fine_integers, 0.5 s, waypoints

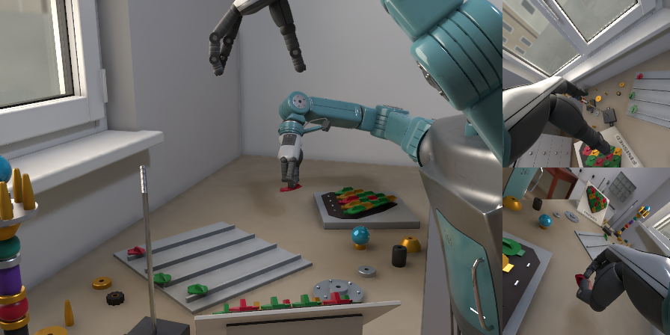R 443 -385 79, -4 8 -100, 38 92 6, 0, tips 17 36 106, 19 52 108, 7 45 63. L 561 87 416, 0 0 -100, -100 0 0, 96, tips 15 12 123, 21 -106 124, 4 -106 125. Base. Camera 618 846 464, -5 -96 -26, -100 6 -1
44328,-38455,7913,-5989,-30267,-1172,0,1740,3593,10622,1901,5250,10780,686,4464,6291,56067,8708,41556,22212,-22204,-1,9600,1520,1198,12310,2118,-10566,12424,410,-10619,12530,0,0,0

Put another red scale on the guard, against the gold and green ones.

33803,-44383,7726,-3067,-30326,-964,43,1775,4148,10386,1983,4773,10474,686,4471,6288,56069,8709,41557,22221,-22207,-3,9600,1520,1198,12310,2118,-10566,12424,410,-10619,12530,5,2,1
